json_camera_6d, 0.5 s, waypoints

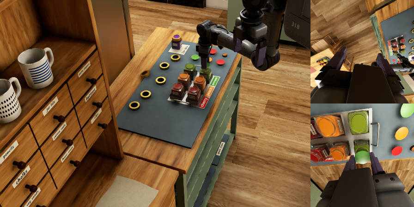R 262 -209 1997, 9 74 67, 33 -66 68, 45. L 303 -159 1253, 8 74 67, -51 -55 66, 94. Base. Camera 1333, -8 -74 -67
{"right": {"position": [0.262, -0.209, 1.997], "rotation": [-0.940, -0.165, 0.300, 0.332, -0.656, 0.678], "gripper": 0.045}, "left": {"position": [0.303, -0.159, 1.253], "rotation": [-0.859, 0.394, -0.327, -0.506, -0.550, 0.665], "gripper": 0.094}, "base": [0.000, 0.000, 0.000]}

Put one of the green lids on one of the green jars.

{"right": {"position": [0.262, -0.196, 2.008], "rotation": [-0.940, -0.165, 0.300, 0.332, -0.656, 0.678], "gripper": 0.035}, "left": {"position": [0.303, -0.159, 1.253], "rotation": [-0.859, 0.395, -0.327, -0.506, -0.550, 0.665], "gripper": 0.094}, "base": [0.000, 0.000, 0.000]}
